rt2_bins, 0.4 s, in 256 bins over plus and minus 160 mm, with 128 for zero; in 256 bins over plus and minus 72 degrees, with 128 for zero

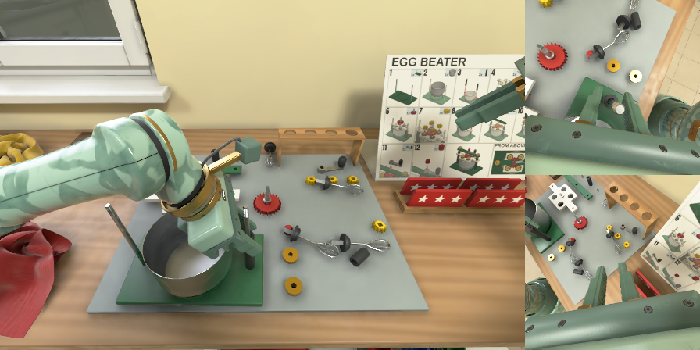R 540 -319 1089, 30 54 -78, 87 -50 -1, 20. L 415 19 950, 13 -47 -87, -97 -23 -1, 32. Base. Head 0 42. Camera 194 0 1279, 74 0 -67, 0 -100 0

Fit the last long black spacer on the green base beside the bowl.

0 128 128 128 128 128 128 209 128 128 175 128 128 128 181 128 128 128 128 128
